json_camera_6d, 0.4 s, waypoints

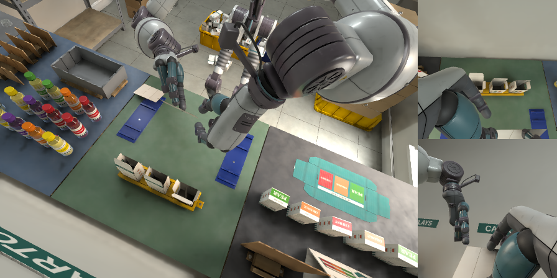R -82 -102 531, 25 97 -3, -9 -1 -100, 39, tips 22 16 153, 21 95 155, 8 55 79. L -14 -46 451, -44 -22 87, 20 -97 -14, 9, tips 22 -37 153, 24 -77 154, 9 -55 92. Base. Camera 711, 12 -45 -88
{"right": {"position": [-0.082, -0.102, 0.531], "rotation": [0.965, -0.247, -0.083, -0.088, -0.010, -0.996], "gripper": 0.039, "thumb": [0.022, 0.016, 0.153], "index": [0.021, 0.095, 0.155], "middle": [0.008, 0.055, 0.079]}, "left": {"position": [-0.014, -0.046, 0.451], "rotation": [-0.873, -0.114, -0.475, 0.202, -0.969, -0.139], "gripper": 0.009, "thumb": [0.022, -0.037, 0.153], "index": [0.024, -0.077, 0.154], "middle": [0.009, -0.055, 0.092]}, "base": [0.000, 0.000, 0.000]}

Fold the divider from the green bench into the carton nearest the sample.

{"right": {"position": [-0.081, -0.102, 0.531], "rotation": [0.966, -0.246, -0.082, -0.087, -0.012, -0.996], "gripper": 0.023, "thumb": [0.022, 0.025, 0.152], "index": [0.022, 0.085, 0.154], "middle": [0.008, 0.055, 0.079]}, "left": {"position": [-0.013, -0.046, 0.451], "rotation": [-0.875, -0.114, -0.470, 0.198, -0.971, -0.134], "gripper": 0.009, "thumb": [0.022, -0.037, 0.153], "index": [0.023, -0.079, 0.155], "middle": [0.009, -0.055, 0.093]}, "base": [0.000, 0.000, 0.000]}
